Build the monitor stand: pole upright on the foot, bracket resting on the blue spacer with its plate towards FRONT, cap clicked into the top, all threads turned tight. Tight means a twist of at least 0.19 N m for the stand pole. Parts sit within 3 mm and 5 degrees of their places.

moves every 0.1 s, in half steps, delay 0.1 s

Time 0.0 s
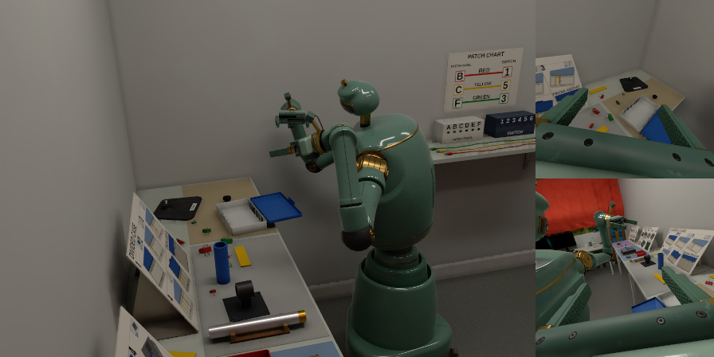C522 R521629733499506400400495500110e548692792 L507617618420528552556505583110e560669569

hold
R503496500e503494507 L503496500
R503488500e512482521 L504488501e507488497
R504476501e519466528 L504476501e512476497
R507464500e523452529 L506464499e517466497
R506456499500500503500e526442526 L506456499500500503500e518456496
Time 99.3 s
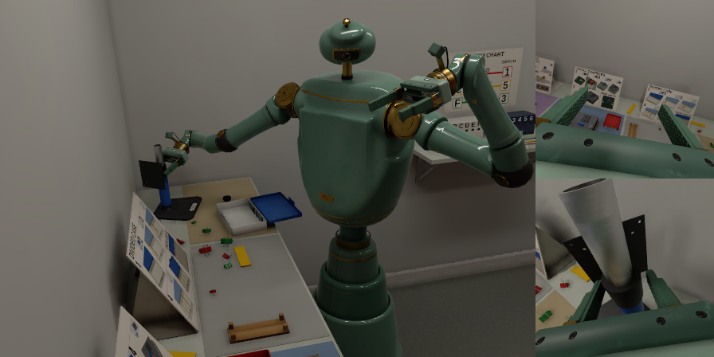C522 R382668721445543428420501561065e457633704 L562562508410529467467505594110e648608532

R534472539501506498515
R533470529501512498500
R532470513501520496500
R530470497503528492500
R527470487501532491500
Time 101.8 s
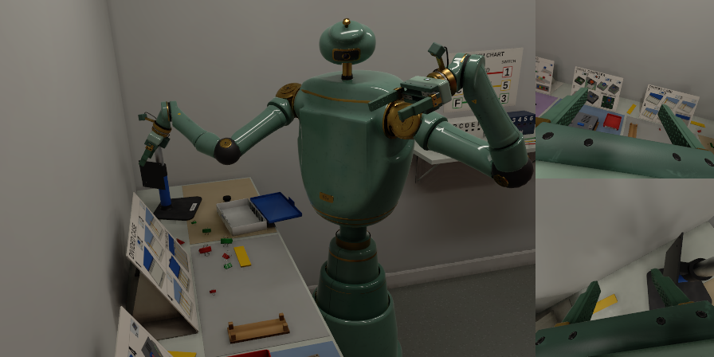C522 R378644682447585504507500600080e462623640 L562562508410528467467505594110e648608532

R500500500500498500500
hold
hold
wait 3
R500500503
hold
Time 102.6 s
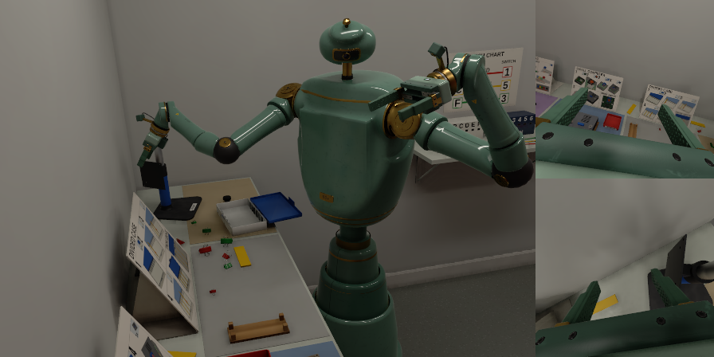C522 R378644682447585503506500600080e461623640 L562562508410528467467505594110e648608532

hold
hold
R500518507
R499536514
R498552520
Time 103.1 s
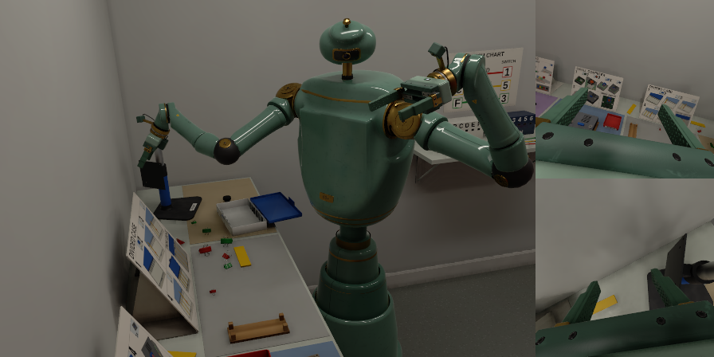C522 R377648684447585503506500600080e462625641 L562562508410528467467505594110e648608532

R498556523
R507552525
R520540527
R536522526
R551508525
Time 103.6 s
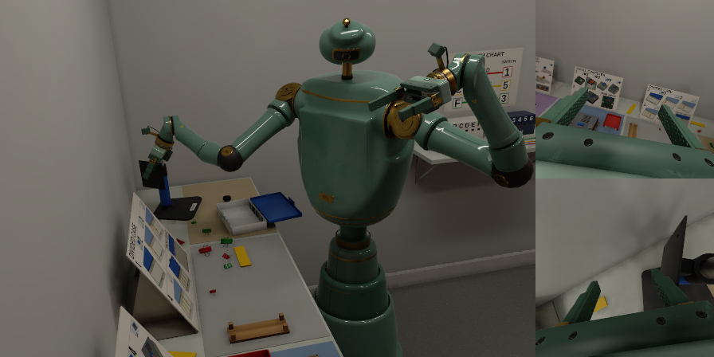C522 R381660690447585503506500600079e465632644 L562562508410529467467505594110e648608532

R558500522
R560500523
R556500528
R551502535498500499500
R543500543
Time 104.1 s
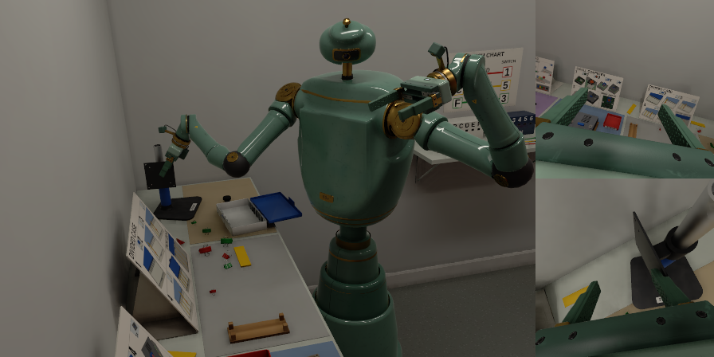C522 R396660697447585503506500600079e469637643 L562562508410529467467505594110e648608532

R537500551e489502519
R527500559
R517500559
R508500557
R499500553
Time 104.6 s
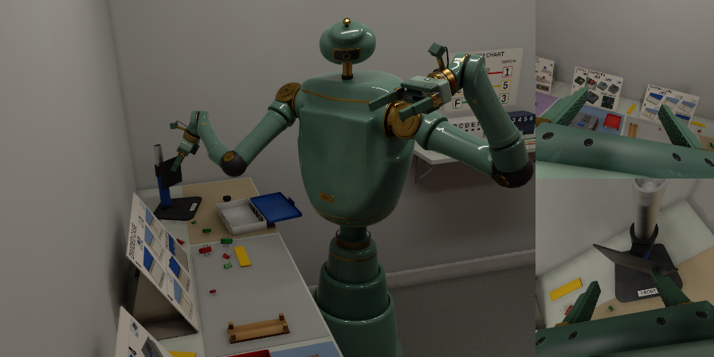C522 R402660711447585503506501600079e465638650 L562562508410528467467505594110e648608532

R491500543
R488498533
R488498526
R490498520
R495500511
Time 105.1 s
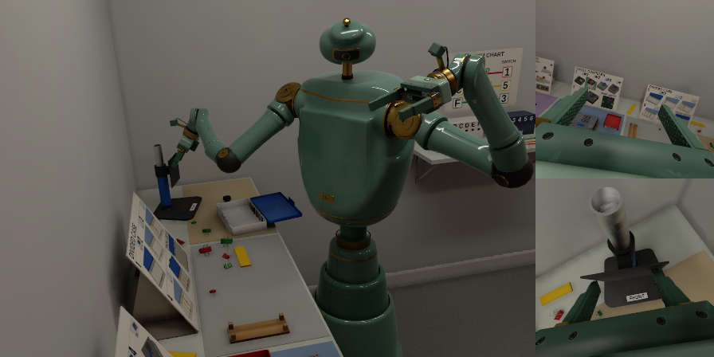C522 R399660720447585503506501600080e461637658 L562562508410528467467505594110e648608532

hold
R497500500
R497500500
R500498500
R514494498
R533490499
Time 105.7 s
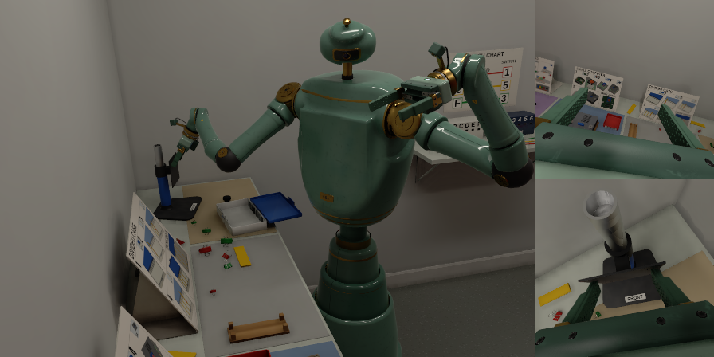C522 R400659720447585503506501600080e461637658 L562562508410529467467505594110e648608532

R555496503501502498500
R570510509500506497483
R579534517497510493500
R580556523497514490500
R583570528497518490500
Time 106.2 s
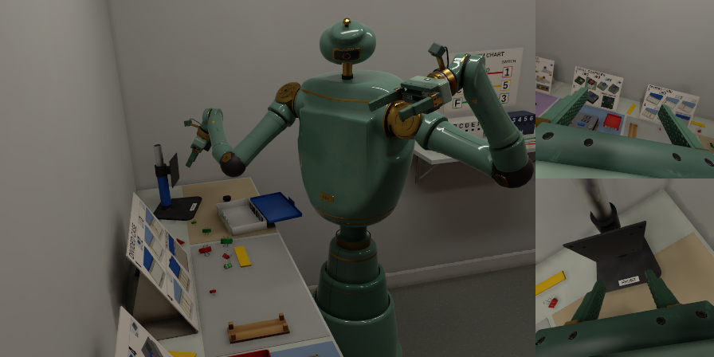C522 R418665723450587506513501599063e466642655 L562562508410529467467505594110e648608532

R585576529497520490500
R583576528498520489500e536530494
R583576528498520489500e536528494
R583574528500520490500e536528499
R581570529500518490500e534526500
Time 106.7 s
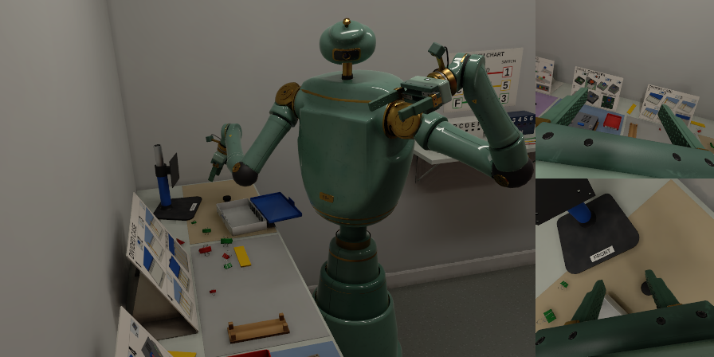C522 R440685731459591512531501595063e477651655 L562562508410529467467505594110e648608532

R568560525499516492500
R553546519499512494500
R530526509501508496500
hold
hold
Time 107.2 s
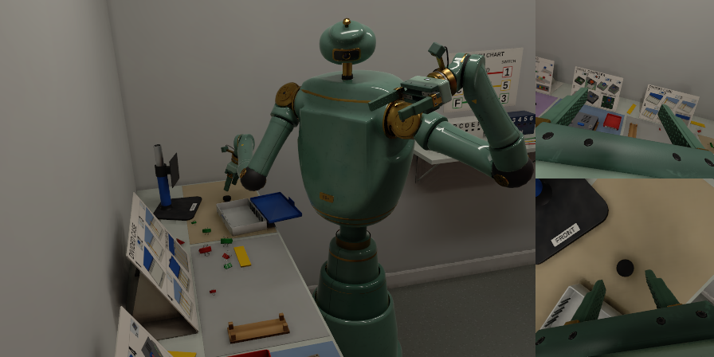C522 R451695734465592516540500592063e481654655 L562562508410528467467505594110e648608532

hold
hold
hold
R495514504
R489528505498500499500
R485542507
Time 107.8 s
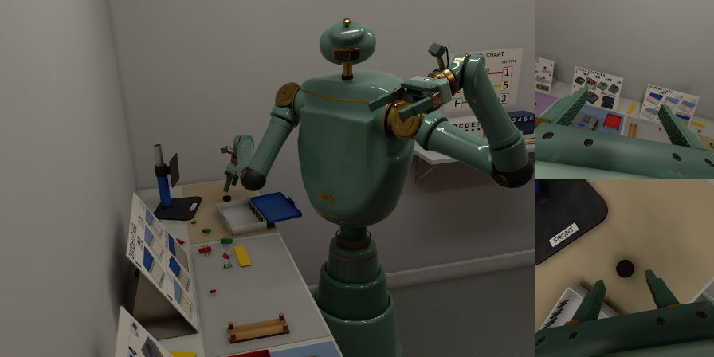C522 R450698735466593515540500592063e481655655 L562562508410528467467505594110e648608532

R484548508
R486546509
R487538508500500500500e494500508
R489528505e493498507
R493518503
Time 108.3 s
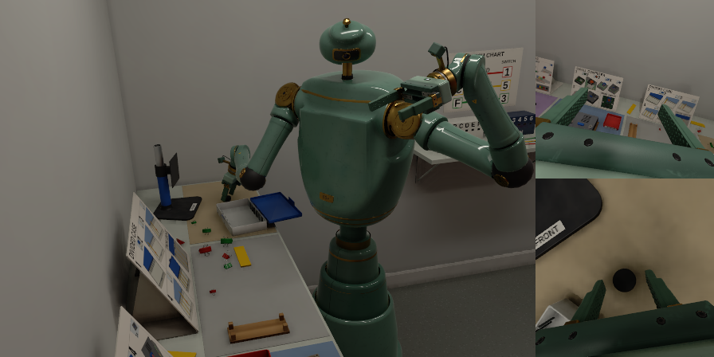C522 R446709737466593514540500592063e480655658 L562562508410528467467505594110e648608532

R497508500
hold
hold
R500500500500500500460
R500500500500500500460
